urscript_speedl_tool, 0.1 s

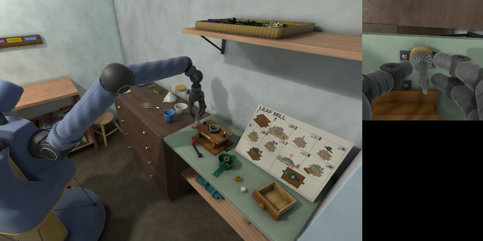R 93 613 972, 4 100 3, 79 -5 61, 25, tips 0 -25 176, 15 23 178, -15 23 178. Base. Camera 699, -1 56 83, 100 2 0

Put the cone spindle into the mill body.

speedl(in_tool([0.001, 0.000, 0.023, 0.00, 0.00, 0.00]), a=5)
rq_move(218)
set_thumb([0.000, 0.016, 0.001])
set_index([0.000, -0.016, 0.000])
set_middle([0.000, -0.012, -0.001])
set_base([0.000, 0.000, 0.00])
